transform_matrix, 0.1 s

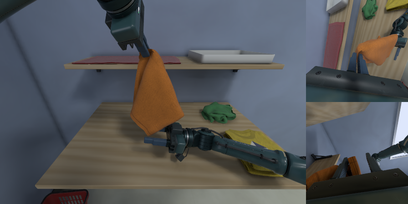R 442 17 924, 1 99 14, -100 1 -1, 53. L 479 21 1193, 68 -27 -68, -71 1 -71, 6. Base. Head 0 28. Camera 121 0 1221, 88 0 -47, 0 -100 0
right matrix: 0.010 -1.000 0.007 0.442 0.136 0.008 0.991 0.017 -0.991 -0.009 0.136 0.924; gripper: 0.053
left matrix: -0.198 -0.706 0.680 0.479 -0.962 0.008 -0.272 0.021 0.187 -0.708 -0.681 1.193; gripper: 0.006
base: 0.000 0.000 0.000
head: -0.002 0.487

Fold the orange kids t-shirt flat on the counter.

right matrix: 0.010 -1.000 0.007 0.442 0.136 0.008 0.991 0.016 -0.991 -0.009 0.136 0.924
left matrix: -0.198 -0.705 0.681 0.479 -0.962 0.008 -0.272 0.021 0.187 -0.709 -0.680 1.193
head: -0.002 0.490
